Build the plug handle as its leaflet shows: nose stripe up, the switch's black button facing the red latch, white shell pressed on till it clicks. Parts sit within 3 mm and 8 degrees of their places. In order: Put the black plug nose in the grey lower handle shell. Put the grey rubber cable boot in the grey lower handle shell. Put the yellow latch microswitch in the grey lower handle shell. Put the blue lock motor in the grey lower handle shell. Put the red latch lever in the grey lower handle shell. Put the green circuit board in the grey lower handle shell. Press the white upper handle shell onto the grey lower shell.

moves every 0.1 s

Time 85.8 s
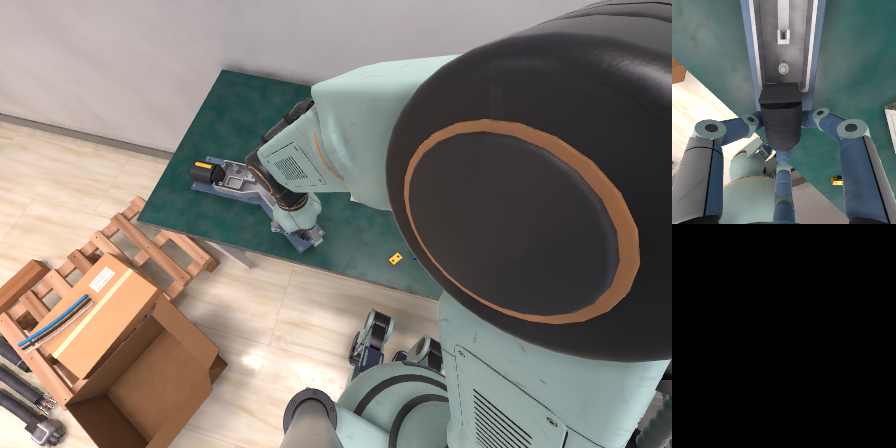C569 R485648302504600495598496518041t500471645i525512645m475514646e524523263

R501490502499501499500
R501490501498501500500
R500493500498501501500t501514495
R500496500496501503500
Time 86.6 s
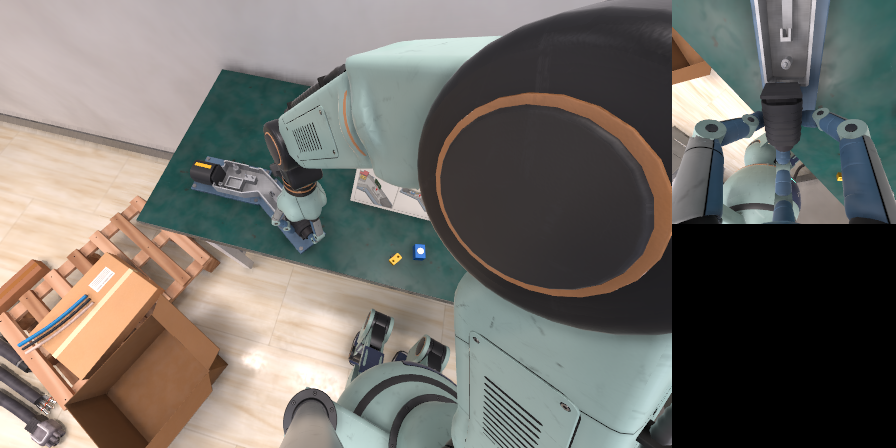C569 R485644302494598481598509515041t500471646i525512645m475513645e528523264

R500499500496500503500
hold
hold
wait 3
R501501500501500501500
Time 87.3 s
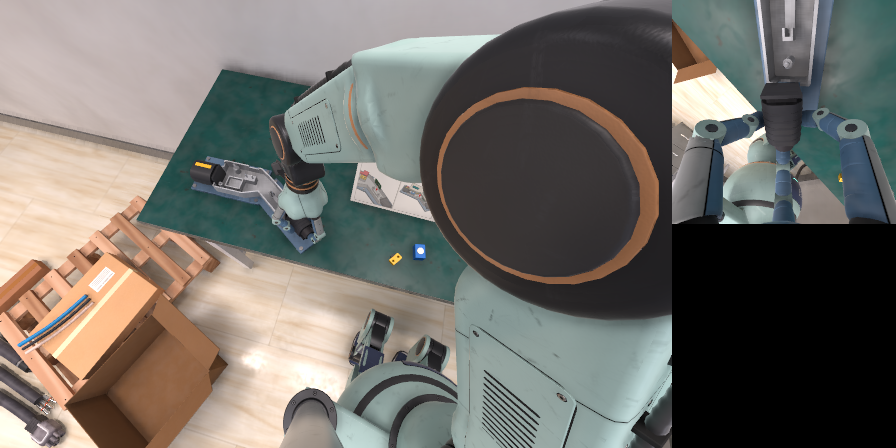C569 R485644302493597478598511515041t500471646i525512645m475513645e529524265

R502502499502500502500
R502502499502500502500
R501502500
R500504500
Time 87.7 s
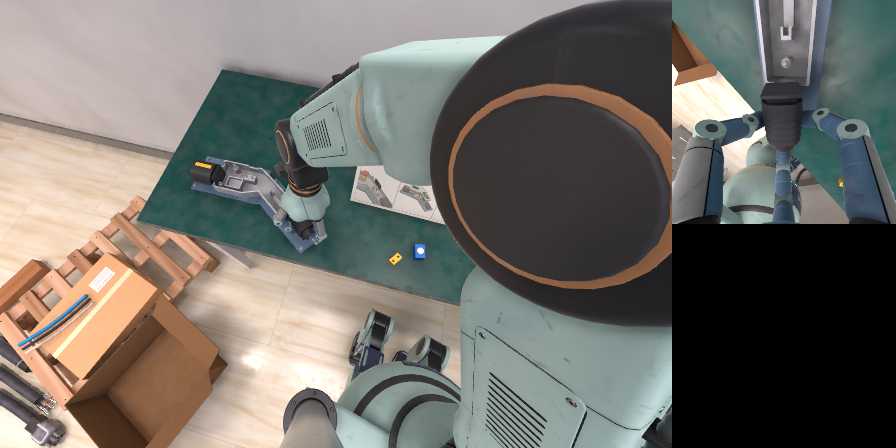C569 R486645302490598481598513515041t500471646i525512645m475513645e530523265

R500505501
R499504501
R499502502t501513496
R500503502
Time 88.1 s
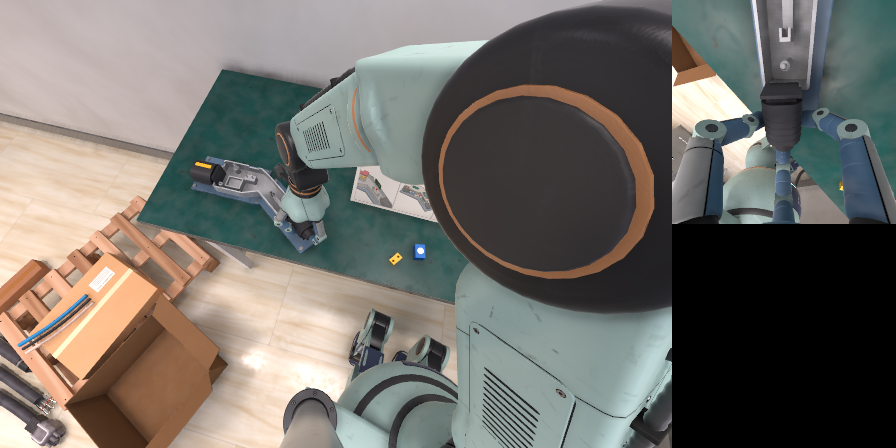C569 R485647302490598481598513515041t500471646i525512645m475513645e529524266

R500503501t501514495
R501502501
R503500502
R502500500504500496500
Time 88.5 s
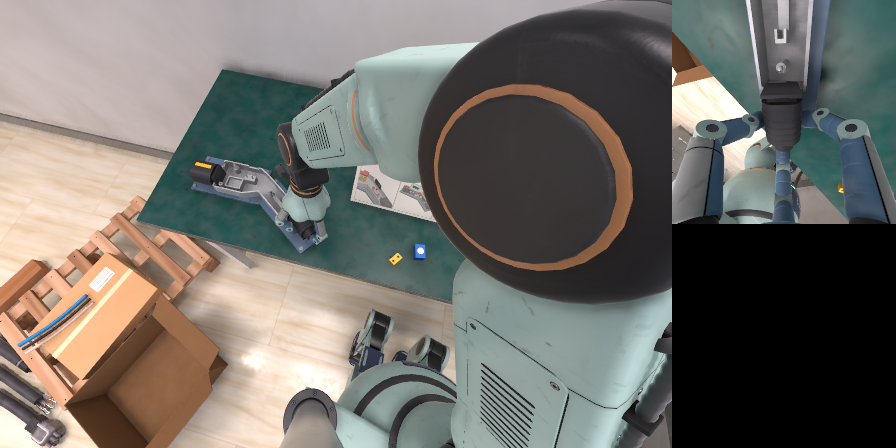C569 R486648303491598481598513515041t500471646i525512645m476513645e529525267

R499501498507501491500t501512496i488490495
R497502497509501489500
R497502497509500490500
R498502498505500494500t501515495m507493497
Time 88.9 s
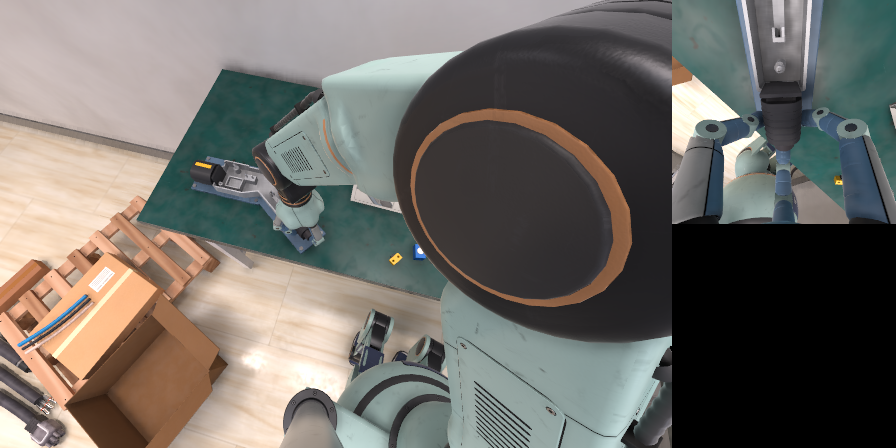C569 R485649302504600492599497516041t500470646i526512646m476513645e525524264

R499502499
hold
Rt501513495
hold
hold
Rt501514495m508494497
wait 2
R500503500500500499500
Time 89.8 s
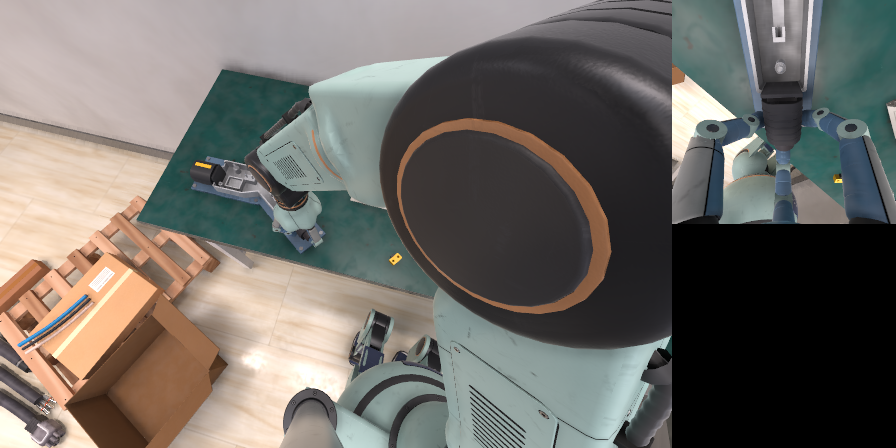C569 R485649302506600494599495515041t500471646i526512646m476513645e524524264

R500505500
R500504500
Rt501510497i490492496m506495498
Rt500503499i497497499m502498499
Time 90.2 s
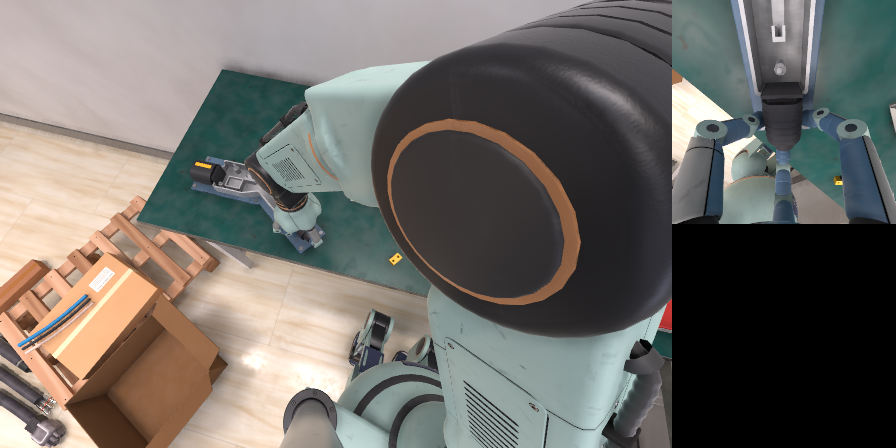C569 R485651302507600494599494515041t500470646i526513646m475513646e523525264

Rt500499500i501500500m499500500
Rt500497500i503501500m497502500
Rt500496500i504502500m496502500
hold
Ri503502500m497502500
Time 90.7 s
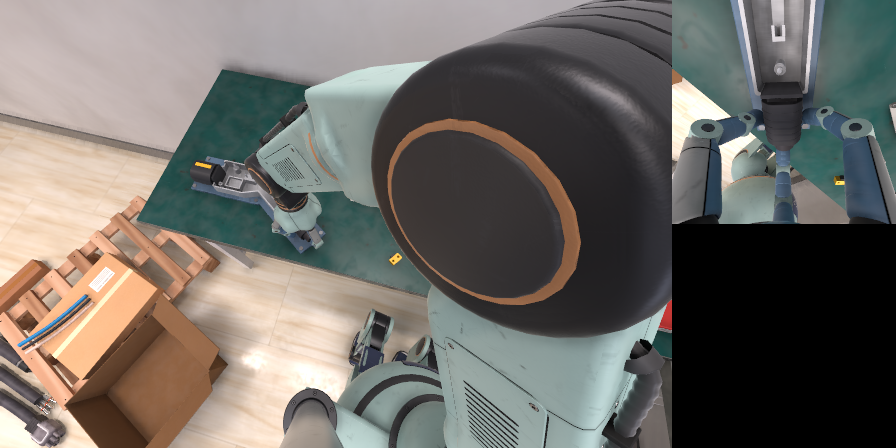C569 R485651302507600494599494515050t500466646i530515646m472515646e523525264

Rt500498500i502502500m498502500
Ri501503500
Rm498502501
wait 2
R500490501
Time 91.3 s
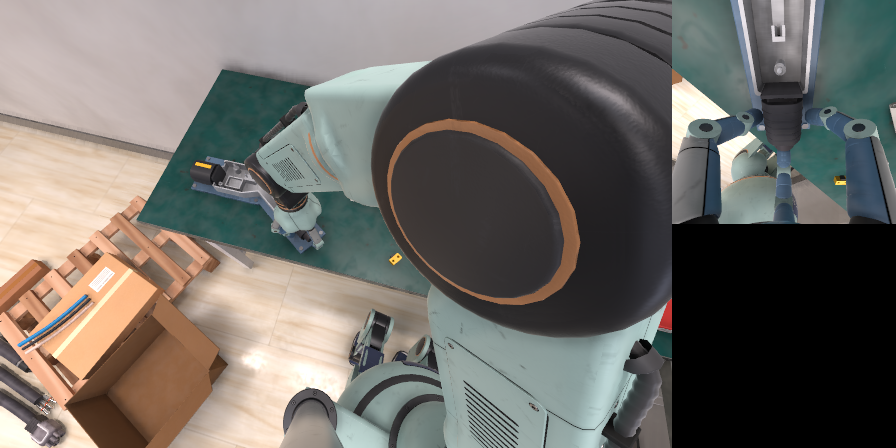C569 R485650302507600494599494515056t500464646i531518646m469518647e523525264

R501481501500499500500
R505478499500496500500i500500501
R511479496500492501500t500504501i496498501m505498500
R526483492500489502500t500504500
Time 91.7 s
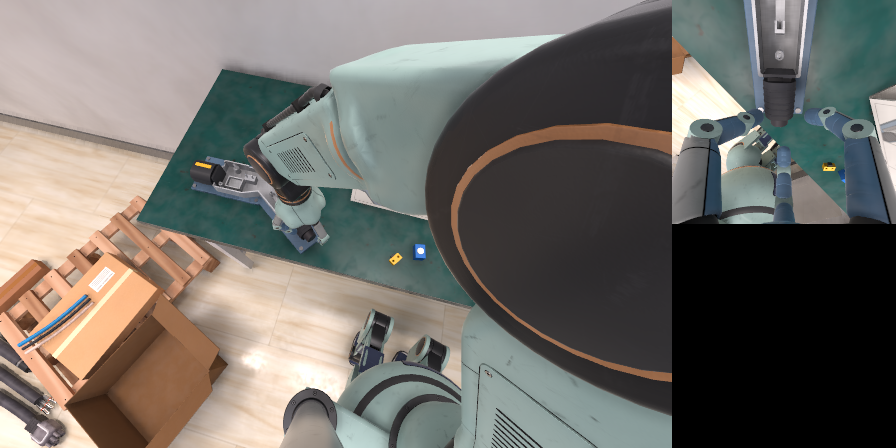C569 R489641301506600495597495524052t500466647i530517647m471517647e528520260

R543488488501488502500t500505500i495498500m505498500
R557495484501488502500t500505500i495497500m504497500
R566500482501487502500t500503500i496498499m503498499
R567501483501487502500t500507498i491494497m509495497
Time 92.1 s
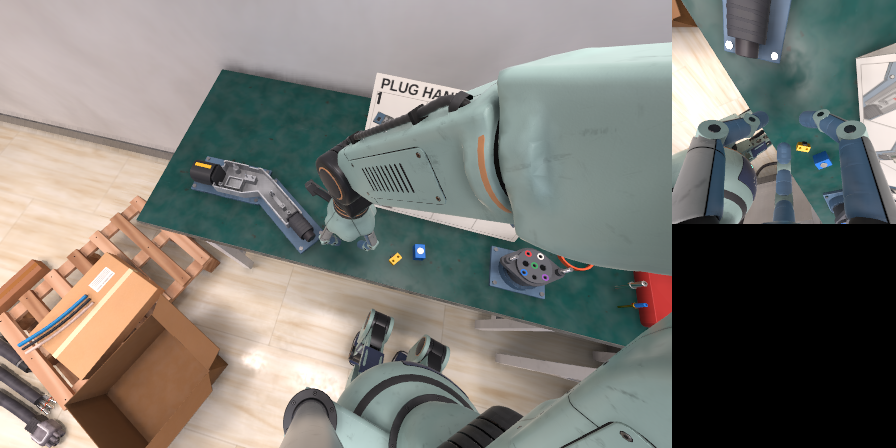C569 R514639294503600497591499542040t500471647i524514646m476514646e542512250

R565502485501487501500t500502499i497498499m503498499
R554509487501487501500t500506498i492496497m507496498
R543517489501486501500t500498502i503502502m497502502
R527521493501488501500
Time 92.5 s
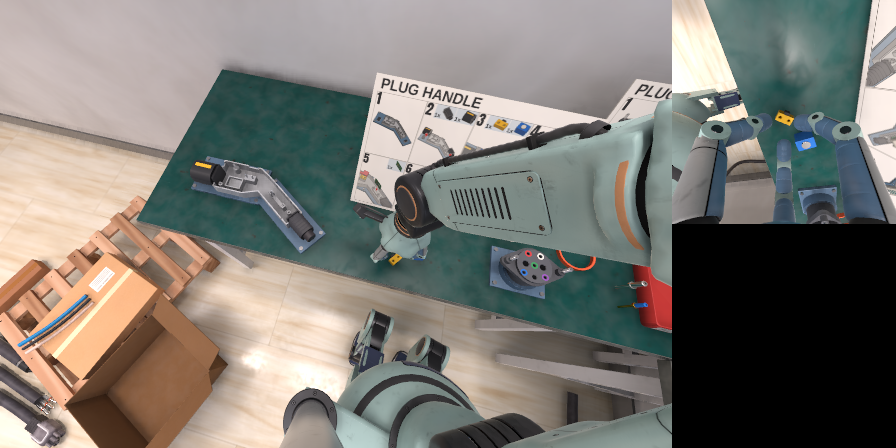C569 R536644289500600499581500559032t500475646i520512646m480512646e552509244

R512519498501491500500t500497501i505503502
R504512499t500499500
R501504500500498499500m499500500
hold
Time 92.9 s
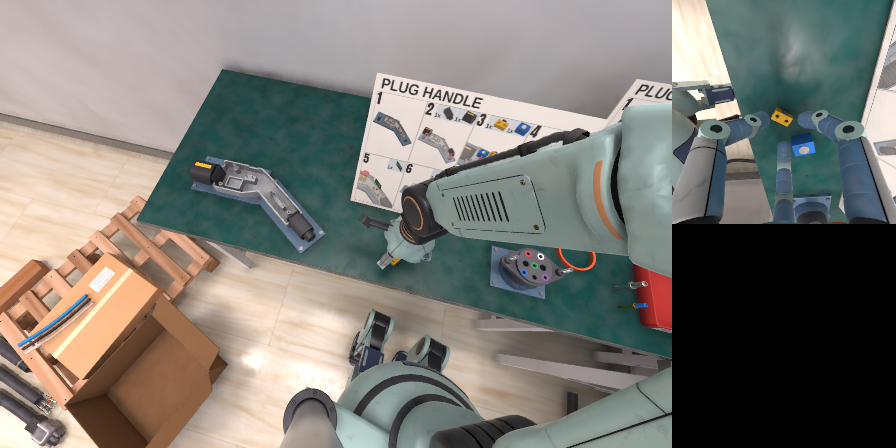C569 R538648289500600500577500564038t500473647i523514647m477514647e552511248

R500500501500500500500
hold
R500500500
hold
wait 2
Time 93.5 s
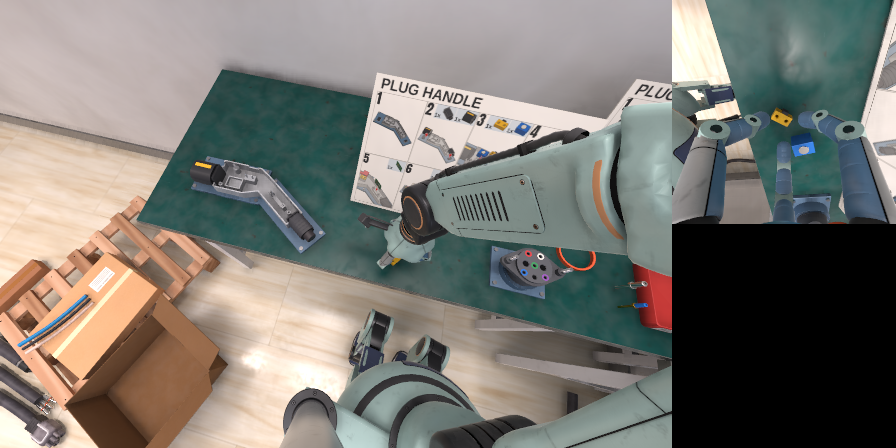C569 R538648289500600500577500564038t500473647i524514647m477513647e552511248

R500505499
R500511497
R500516497
R500518497
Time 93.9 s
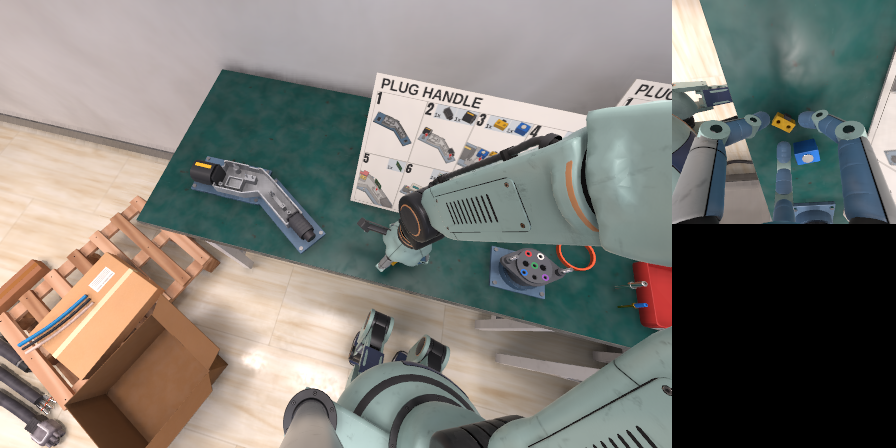C569 R538653288500600500577500564038t500473647i524514647m476513647e551512251

R501516498
R501511498
R500506499
hold
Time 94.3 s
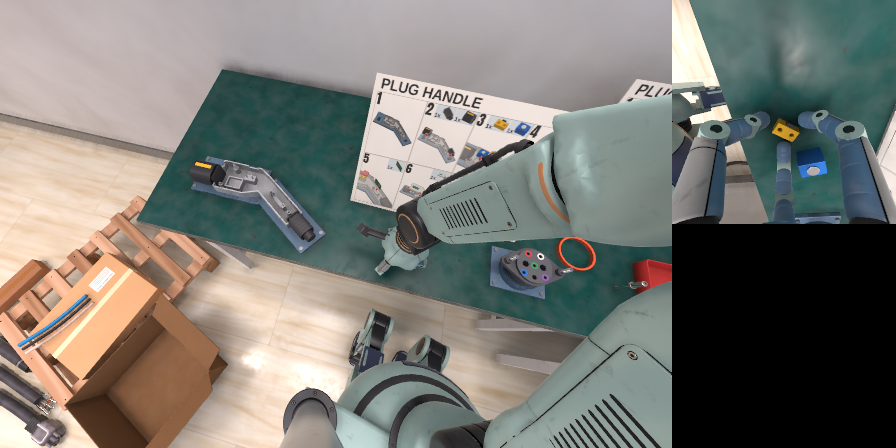C569 R538658287500600500577500564038t500473647i523514647m476513647e551515256

hold
Rt500506500i495497500m505497500
Rt500502499i498498499m502499499
Rt500505498i493496497m507496497
Rt500508497i489494496m511494496
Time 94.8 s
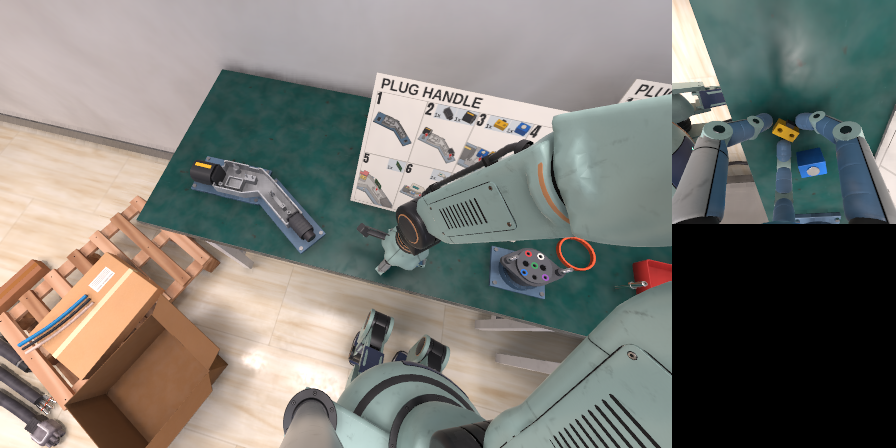C569 R538658287500600500577500564031t500477646i520512646m480511646e551515256

Rt500509497i490494496m511494496
Rt500501502i500500502m500500502
Rt500498501i502501501m497501501
Rt500501499i497498499m502499499
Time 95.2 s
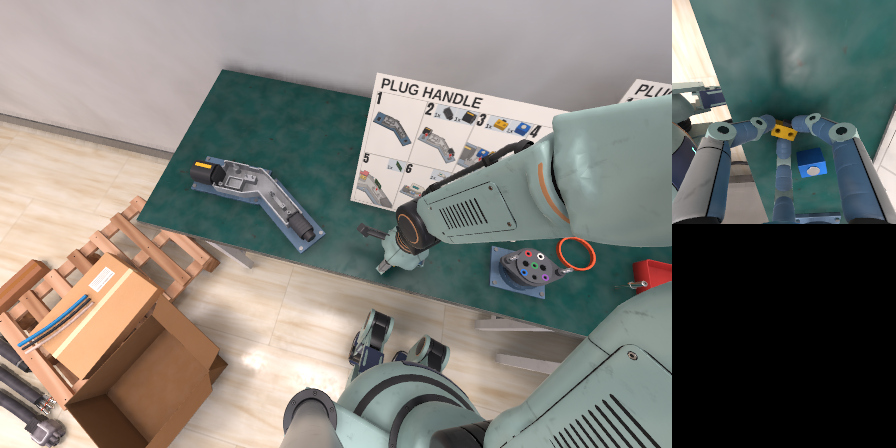C569 R538658287500600500577500564023t500480646i516510645m484509645e551515256

Rt500506497i492495496m507496496
Rt500505499i494496498m506497498
Rt500503500i497498499m503498500
Rt500504499i496497498m504498499
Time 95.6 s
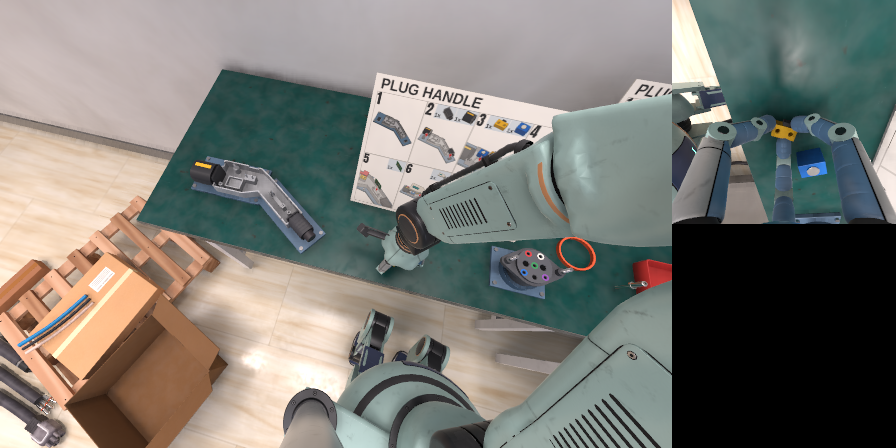C569 R538658287500600500577500564020t500481646i515509645m485508644e551515256

Ri495497498
Rm505498498
hold
R500499500500501500500i495496498m505497498
R500491501500502500500t500505498
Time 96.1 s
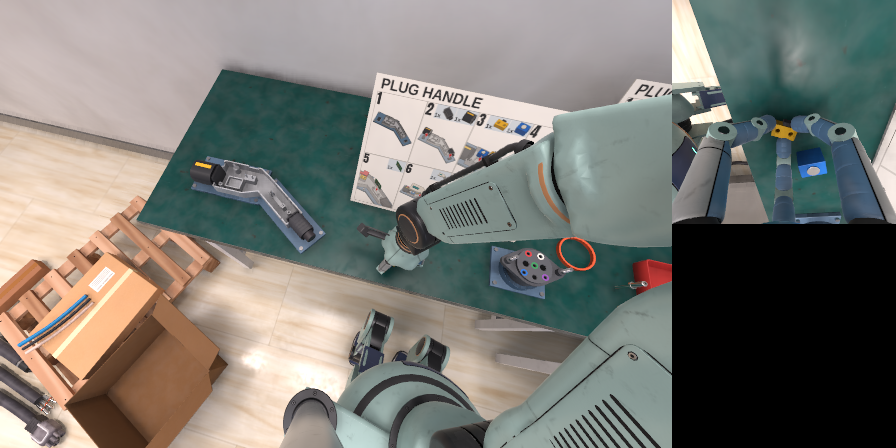C569 R538658287500600500577500563020t500481646i515509645m485508645e551515256

R499481501500503500500i494496497
R494469504500508500500
R487463508500514500500i493496497m506497498
R475465515500518500500t500506498m506497497
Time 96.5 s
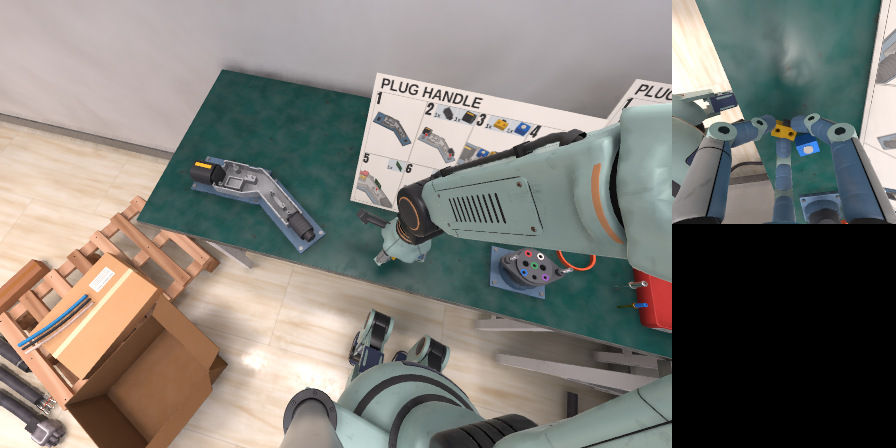C569 R535646289500600500584500554020t500481646i515509645m485508645e551510246

R465473521500519500500t500506497i492495496m507496496
R455485527500518501500
R449494531500517501500
R446498533500516501500
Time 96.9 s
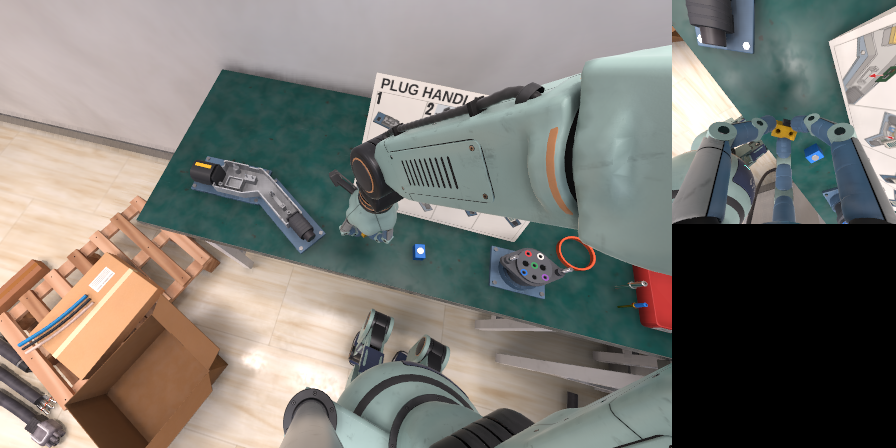C569 R519638299500600501595500531019t500481645i515509645m486508645e545511249

R447499532500516501500
R448500532501516501500
R448502533501516501500
R446501533501517501500
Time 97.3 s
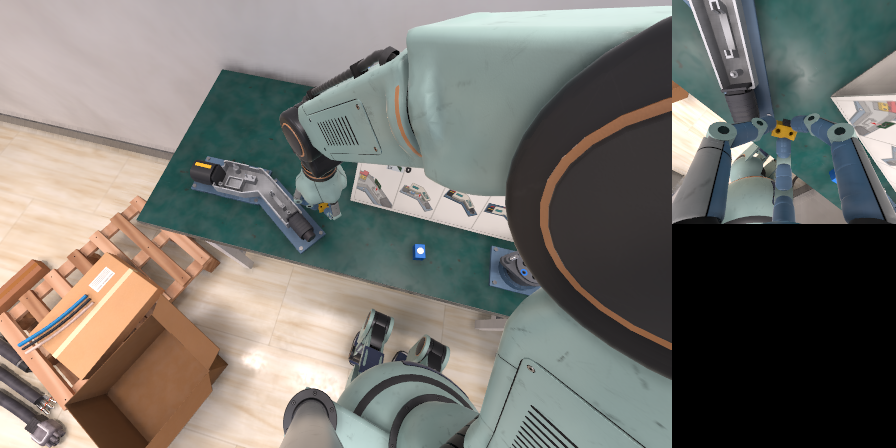C569 R493637315500600501600500504019t500481645i515509645m486508645e533519261

R446500530501517501500
R446500530501517501500
R446502532501516501500
R447503532501514501500
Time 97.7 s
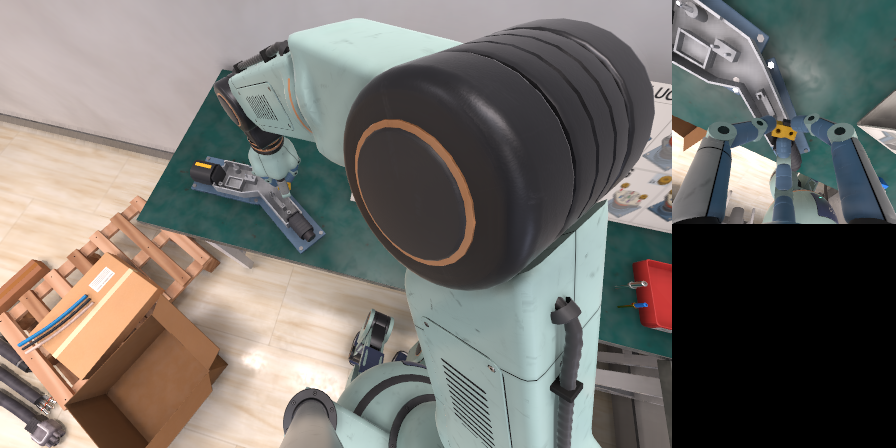C569 R469637328500600501598500479019t500481645i515509645m486508645e518532270

R449504529501512501500
R456505526501512501500
R465506522501512501500
R478508513501511501500
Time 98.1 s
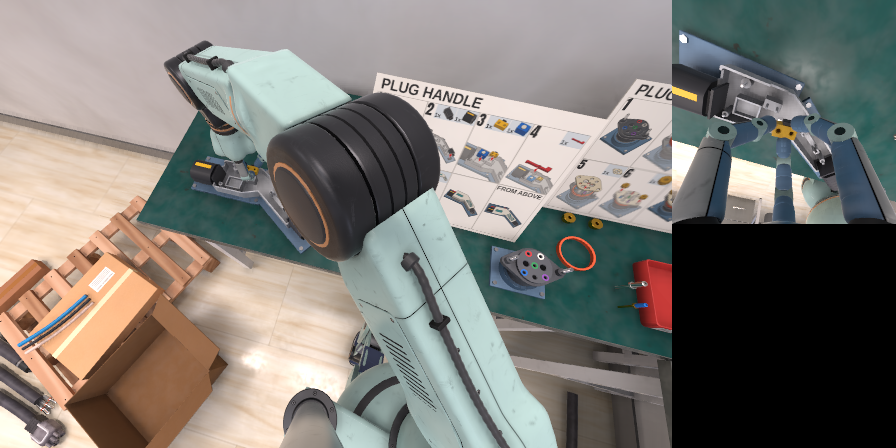C569 R450639339500600501592501460019t500481645i515509645m486508644e505549277

R489509505500508501500
R496507502500505501500
R499506501
R500506500501500500500
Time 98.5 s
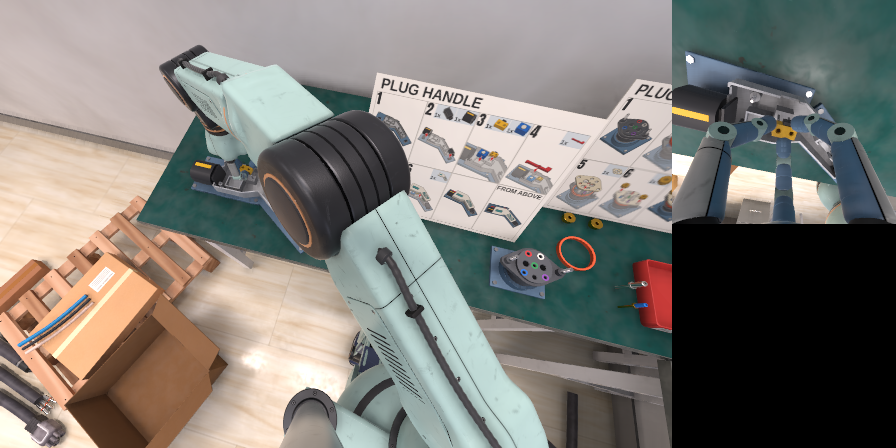C569 R447642341499600501588501453019t500481645i515509645m486508644e502553278

R500506500
R499504500
hold
Ri491494495m506497497
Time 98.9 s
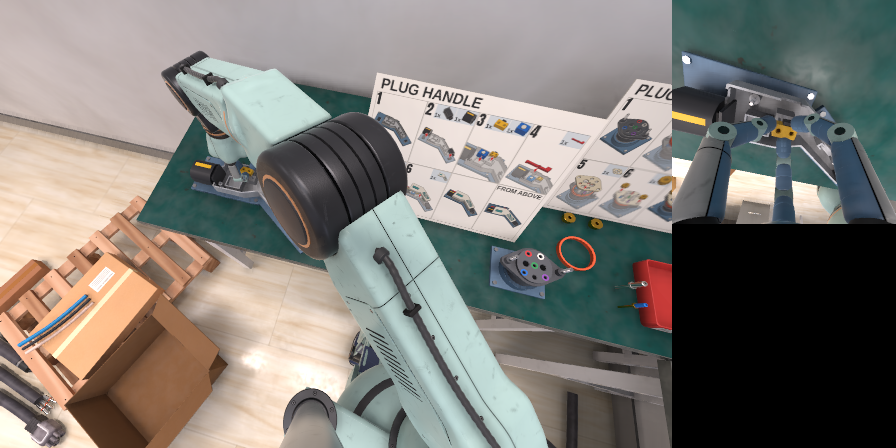C569 R447644341499600502588501453019t500481645i515509645m486508644e502554278

hold
hold
R500501499500502499500
R499503498501503498500
R499503499501502498500
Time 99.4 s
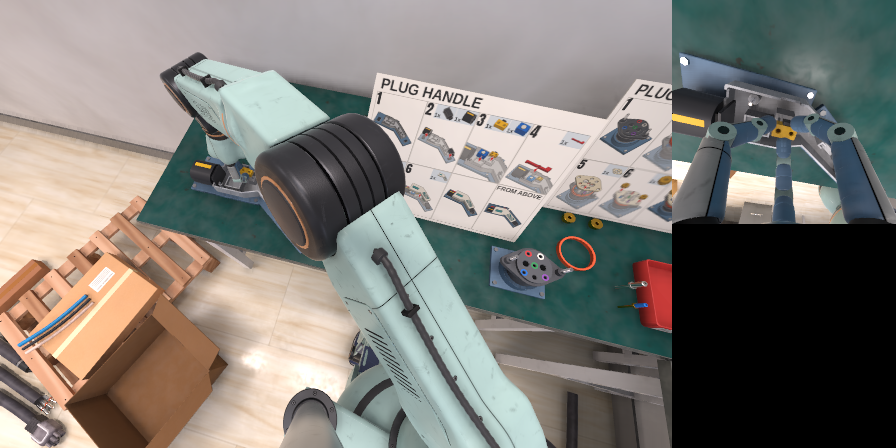C569 R447645340501600502587500451019t500481645i515509645m486508645e501554278

R499502500
R499503500
R500504500
R500504500
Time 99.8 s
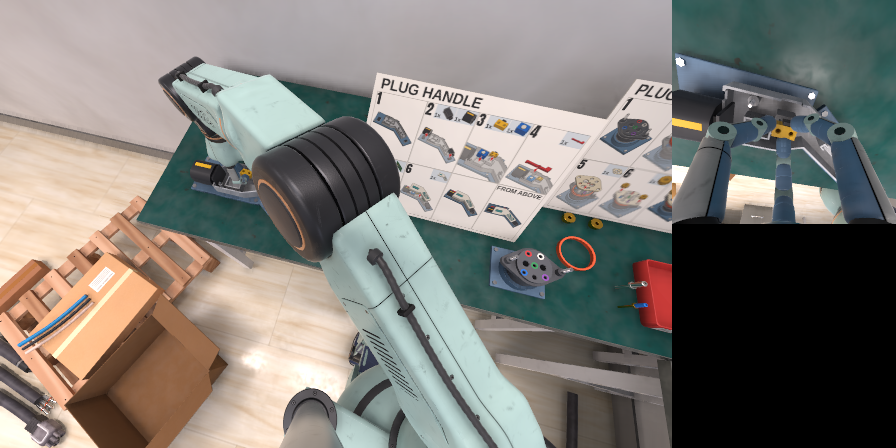C569 R446646340502600503587500451019t500481645i515509645m486508644e501555278

R500504500t501504498i493496496m504499498
Rt500503499i494497497m503499499
Rt501504499i493496497m504498499
Rt501505498i491495496m505497498
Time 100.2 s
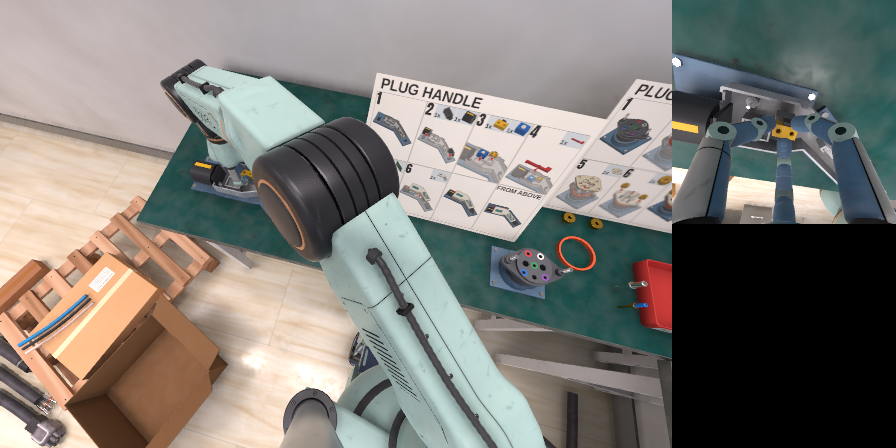C569 R446647340502600503587500451020t500481645i516509645m486508645e501555278

Rt501503499i494496497m502498499
hold
hold
R500505501
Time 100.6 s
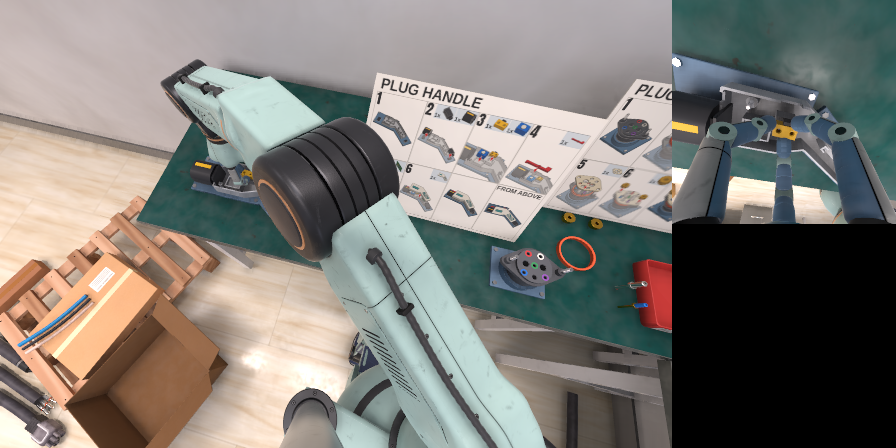C569 R446647340502600503587500451020t500481646i516509645m486508645e501555278

R500509501
R500507501
Rt500502499i495497498m502499499
Rt500501500i498499500m501499500
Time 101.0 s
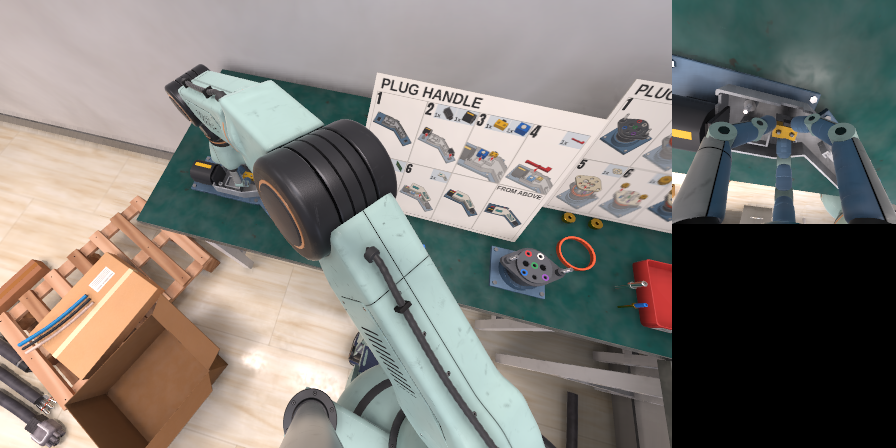C569 R447649341502600503587500451020t500481646i515509645m485509645e500557279

Rt500499500i501500500m499500500
Rt500497500i503501500m498501500
Rt500497500i503501500m498501500
Rm498501500
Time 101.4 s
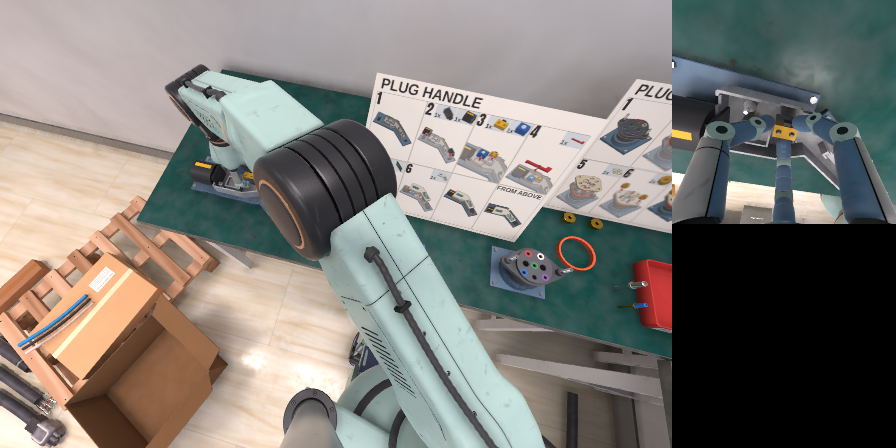C569 R447649341502600503587500451025t500479646i517510645m483509645e500557279

Rm498501500
Rt500498500i502501500m497502500
Rt500498501i503502501m497502501
hold
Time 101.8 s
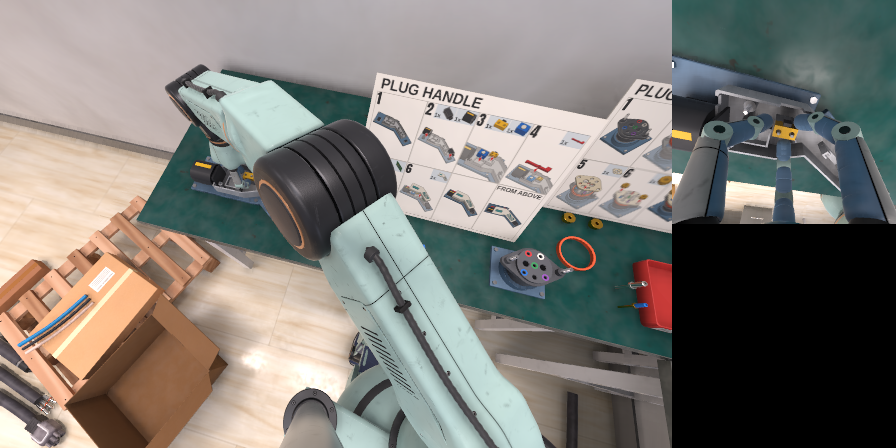C569 R447650341502600503587500451031t500476646i520512646m480511646e500557279

Rt500499501m498501501
Rt500499500
hold
R500499500
R499493500
R499488500500499500500
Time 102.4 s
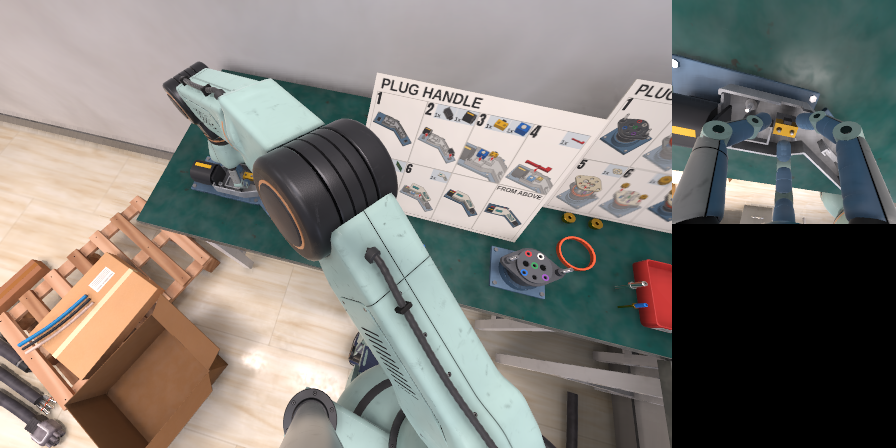C569 R446648341502600503587500451033t500475647i521512646m479512646e500556278

R501487500500493500500
R505488498500485500500t500494500i506503500m494503500
R517489493499474500500t500493500i507504500m493504500
R530490487499466499500t500494500
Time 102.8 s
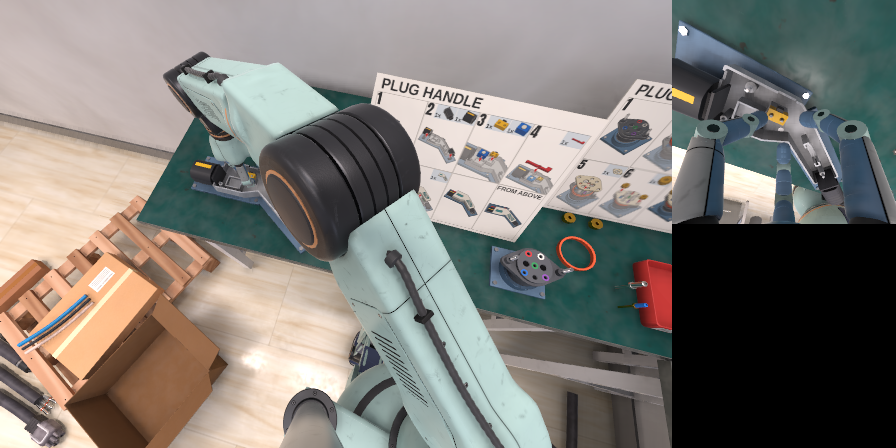C569 R451643339501600503598500478045t500469647i526515646m474515646e504550277

R544491480499464499500
R554494474499464499500
R559498472499460499500
R558501472499456499500
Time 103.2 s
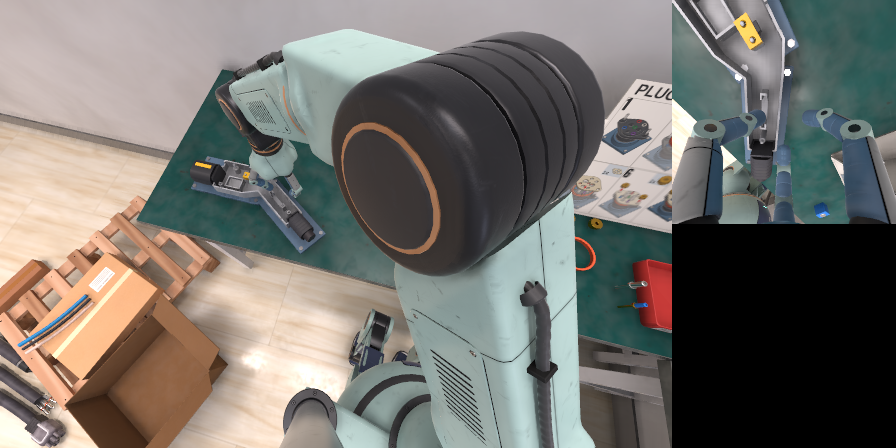C569 R471641329501600503596499528049t500468647i528516646m472516647e518532271

R558502472498455499500
R558502472498455498500
R559500473499454498500
R560499474499453499500
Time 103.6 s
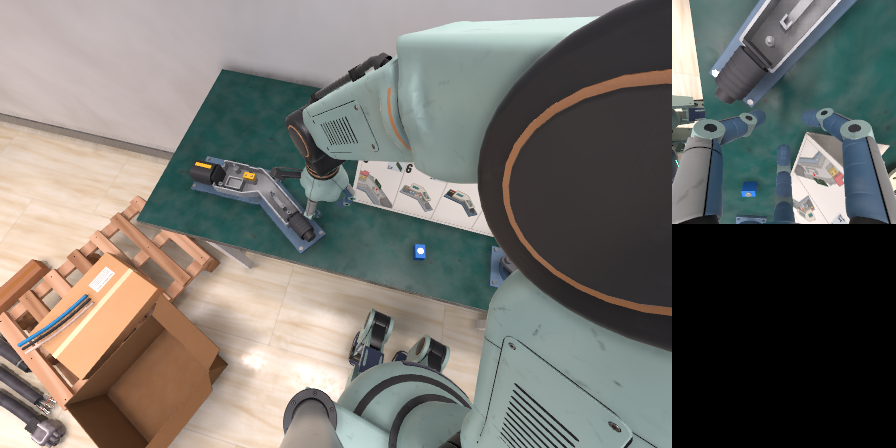C569 R497641317500600502556498583049t500468647i528516646m472516647e534520262

R560498475498454499500
R562498474498453499500
R563499474499454499500
R564500473499456499500
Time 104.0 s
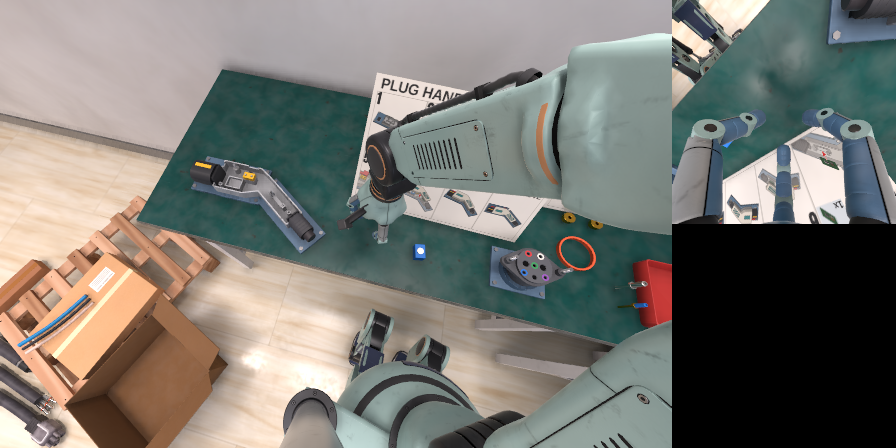C569 R528641304499600501481499598049t500468647i528516646m472516647e547513252

R561502473499461499500
R558503472499464499500
R546505478500466498500
R533506486500467498500
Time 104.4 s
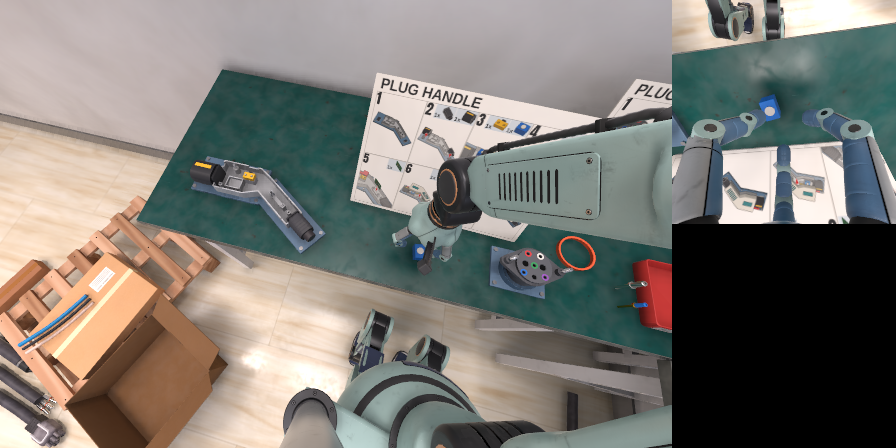C569 R550643293499600501432499574049t500468647i528516646m472516647e555509243

R519507494499473499500
R508506499499482499500
R502504501500491499500
hold
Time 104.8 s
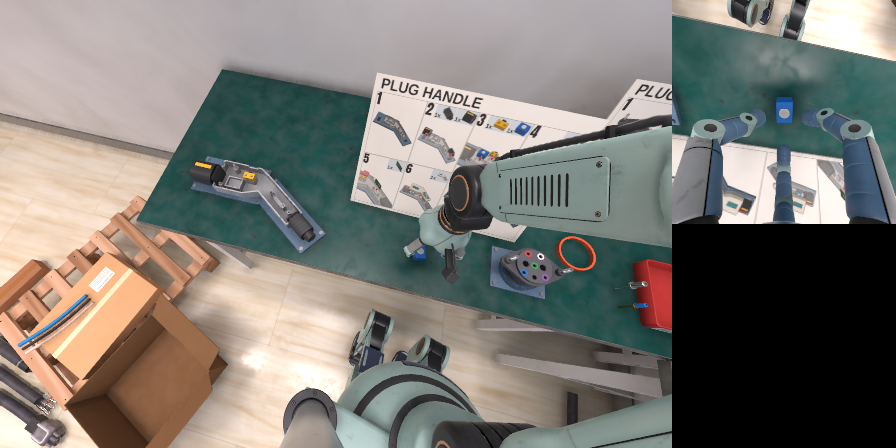C569 R553645292500600500417500556049t500468647i528516646m472516647e557509244

hold
hold
hold
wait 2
R500506501
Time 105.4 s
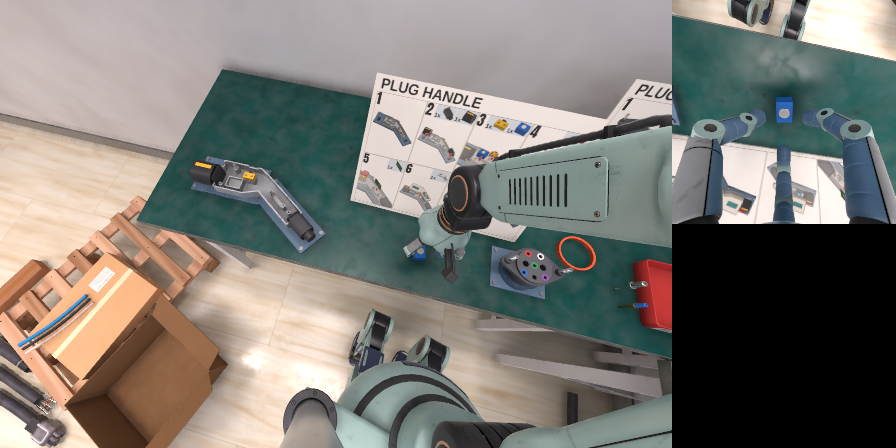C569 R553645292500600500418500557049t500468647i528516646m472516647e557509244

R500512502
R499516502
R499518501
R500517500
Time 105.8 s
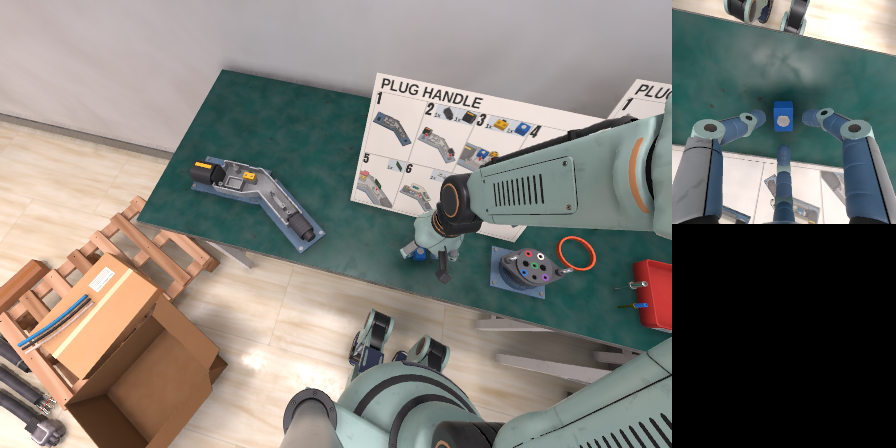C569 R553652293500600500418500557049t500468647i528516646m472516647e557512251

R500512500
R500506500
hold
hold
Rt500505500i496498500m504498500
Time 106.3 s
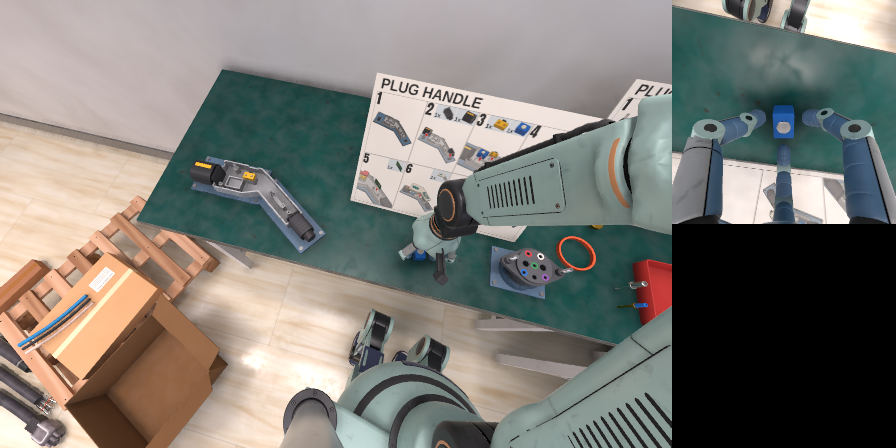C569 R553654293500600500418500557049t500468647i528516646m472516647e557514254

hold
Rt500505500i496498500m504498500
Rt500505500i496498500m504498500
Rt500505500i496498500m504498500
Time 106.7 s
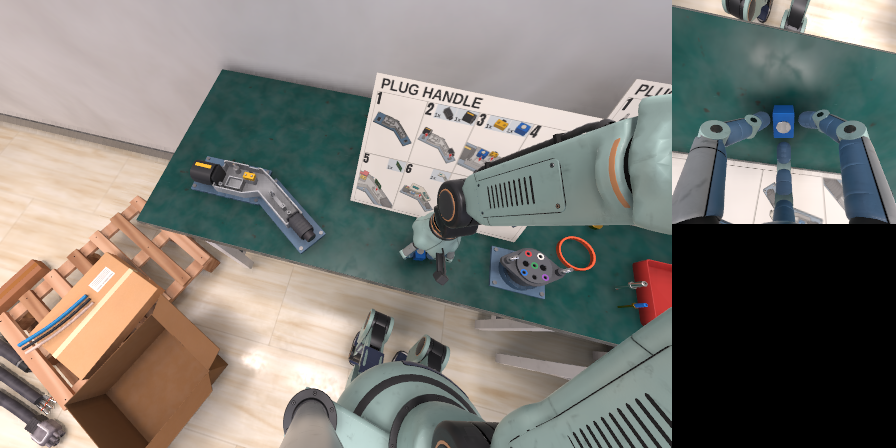C569 R553654293500600500418500557038t500474647i524514646m476514647e557514254

Rt500505500i496498500m504498500
Rt500505500i496497500m504498500
Rt500505500i496497500m504498500
Rt500503500i496497500m504498500
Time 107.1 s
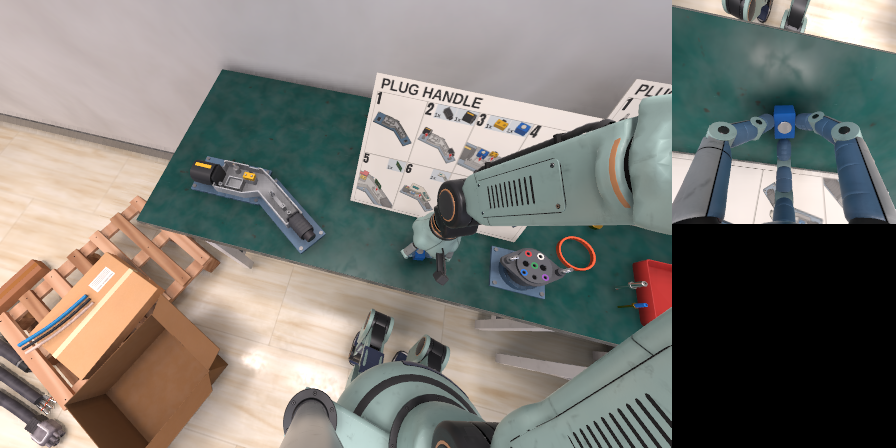C569 R553654293500600500418500557028t500479647i519512647m481511647e557514254

Rt500499500i501500500m504497500
Rm504497500
Rt500500499m504497500
Rt500503499i498499499m501500499
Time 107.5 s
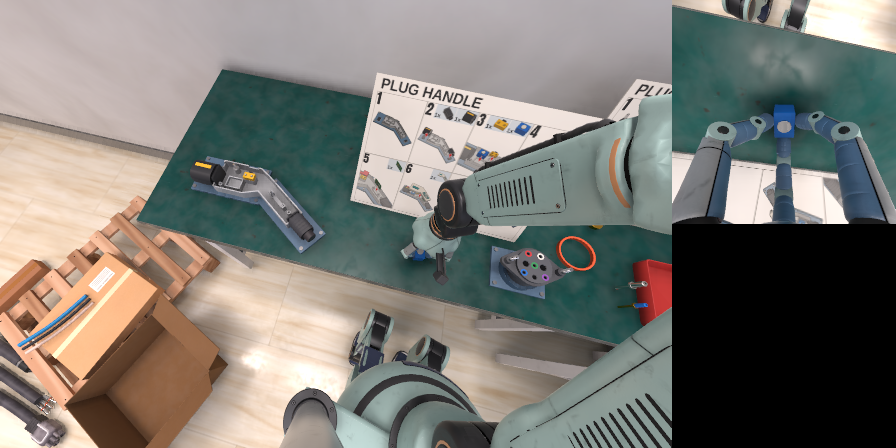C569 R553654293500600500418500557026t500478647i520512647m485508647e557514254

Rt500506498i493496497m505498497
hold
R500499500500501500500t500506498i493495497m506496497
R500491500500502500500i492495497m506496497
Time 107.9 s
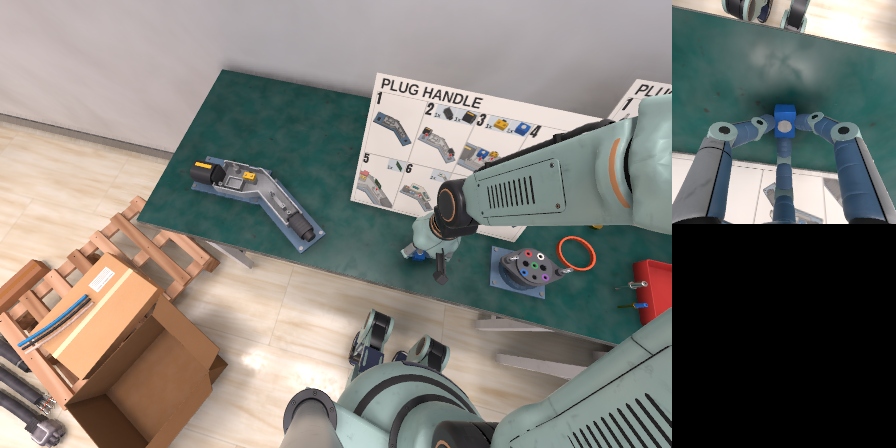C569 R553654293500600500418500557023t500480646i519511646m486508646e557514254

R499482501499505500500t500506498
R492473503499512501500t500506497m506496497
R482468507498520502500t500507497
R466473513498523502500i492494496m507496497
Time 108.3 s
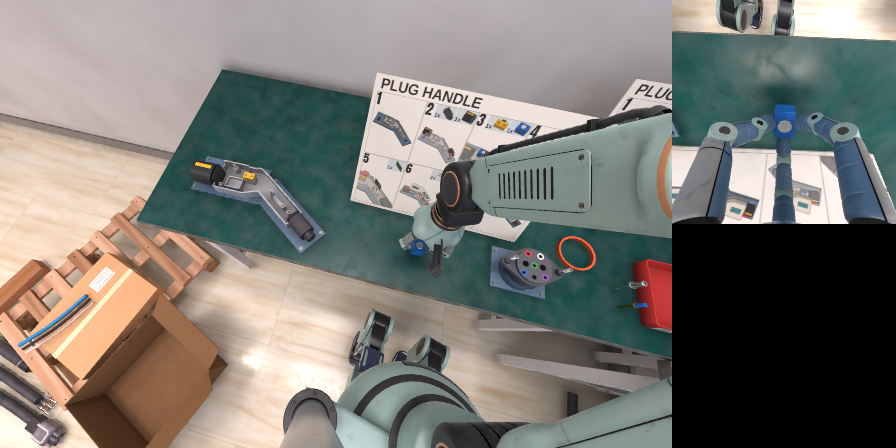C569 R549644294499600499429500571022t500481646i518511646m486508646e556510245

R452481518498524502500t500508497i490493496m508495496
R443490521498523502500i489493495m509495496
R439495523497522502500
R440497524497522502500i490493495
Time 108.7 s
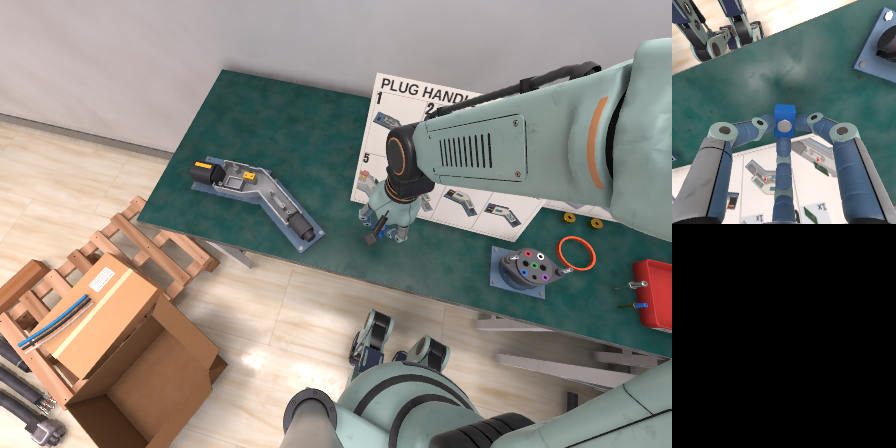C569 R526638303496600497458501591021t500481646i518511646m486507646e549511250

R442499523498522502500t500509496
R441500522498523502500
R442501522497522502500
R440501523497523502500
